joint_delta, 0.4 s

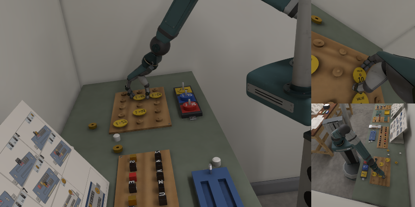R joints -42 46 98 0 0, 515 426 25, 0 0 -100, 75 67 0, 56, tips 15 11 124, 21 82 126, 4 82 125. Torso joints 683. Base. Camera -567 743 508, 85 -30 -42, -38 -92 -11

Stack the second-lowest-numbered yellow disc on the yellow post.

R500505497497501490t500505500i500495500m500495500
